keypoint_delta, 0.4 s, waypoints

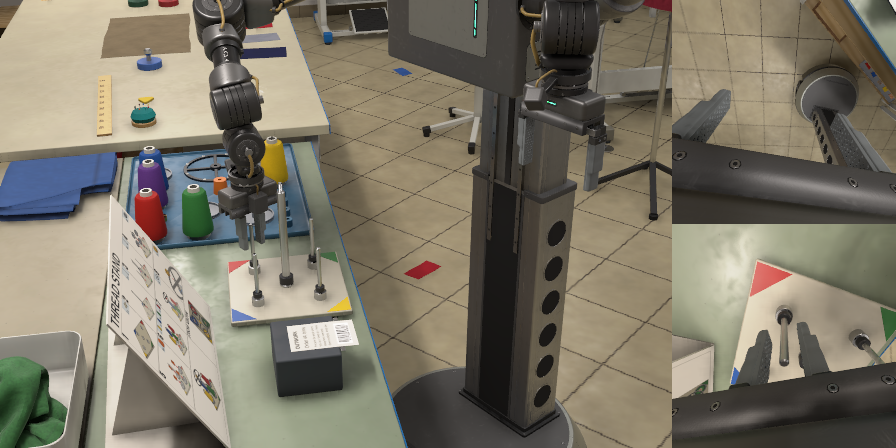R -197 894 1630, 0 100 0, 77 0 64, 29. L 302 572 1232, 0 100 0, -61 0 79, 110. Base. Camera 984, -2 47 88, 100 3 0

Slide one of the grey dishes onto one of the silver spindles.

R499472502497500496504500502 L500500500 B500500500
